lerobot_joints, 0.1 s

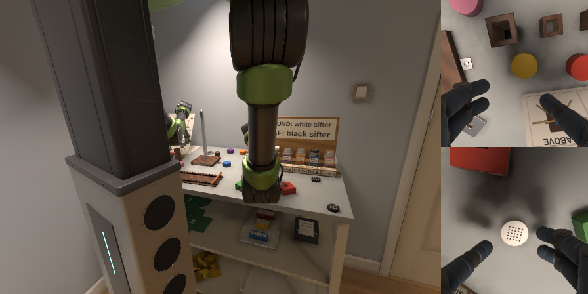R joints -33 12 98 -33 -87 -127, 520 -3 49, 0 0 -100, -91 42 0, 50, tips 0 -34 145, 12 33 147, -12 33 146. L joints 35 33 77 -30 -86 -128, 548 612 108, 1 -4 -100, -2 100 -4, 57, tips 0 38 145, 12 -37 147, -12 -37 147. Torso joints 629. Base. Camera -277 -403 478, 73 61 -31, 63 -78 -6
{"right_j1.pos": -33.4, "right_j2.pos": 11.7, "right_j3.pos": 98.4, "right_j4.pos": -33.2, "right_j5.pos": -86.7, "right_j6.pos": -126.8, "right_grip.pos": 40, "right_thumb_x.pos": 0.0, "right_thumb_y.pos": -34.0, "right_thumb_z.pos": 145.4, "right_index_x.pos": 11.5, "right_index_y.pos": 33.2, "right_index_z.pos": 146.8, "right_middle_x.pos": -11.5, "right_middle_y.pos": 33.3, "right_middle_z.pos": 146.3, "left_j1.pos": 35.2, "left_j2.pos": 32.5, "left_j3.pos": 77.3, "left_j4.pos": -30.2, "left_j5.pos": -86.2, "left_j6.pos": -128.5, "left_grip.pos": 46, "left_thumb_x.pos": 0.0, "left_thumb_y.pos": 38.0, "left_thumb_z.pos": 145.3, "left_index_x.pos": 11.5, "left_index_y.pos": -36.6, "left_index_z.pos": 146.6, "left_middle_x.pos": -11.5, "left_middle_y.pos": -36.6, "left_middle_z.pos": 146.8, "t1.pos": 628.9, "forward.pos": 0.0, "left.pos": 0.0, "turn_left.pos": 0.0}

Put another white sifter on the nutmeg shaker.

{"right_j1.pos": -33.4, "right_j2.pos": 11.7, "right_j3.pos": 98.4, "right_j4.pos": -33.2, "right_j5.pos": -86.7, "right_j6.pos": -126.9, "right_grip.pos": 40, "right_thumb_x.pos": 0.0, "right_thumb_y.pos": -33.9, "right_thumb_z.pos": 145.4, "right_index_x.pos": 11.5, "right_index_y.pos": 33.5, "right_index_z.pos": 146.8, "right_middle_x.pos": -11.5, "right_middle_y.pos": 33.7, "right_middle_z.pos": 146.4, "left_j1.pos": 36.1, "left_j2.pos": 30.4, "left_j3.pos": 74.0, "left_j4.pos": -33.2, "left_j5.pos": -82.1, "left_j6.pos": -123.6, "left_grip.pos": 46, "left_thumb_x.pos": 0.0, "left_thumb_y.pos": 38.4, "left_thumb_z.pos": 145.3, "left_index_x.pos": 11.5, "left_index_y.pos": -36.9, "left_index_z.pos": 146.6, "left_middle_x.pos": -11.5, "left_middle_y.pos": -36.9, "left_middle_z.pos": 146.8, "t1.pos": 629.0, "forward.pos": 0.1, "left.pos": 0.0, "turn_left.pos": 0.0}
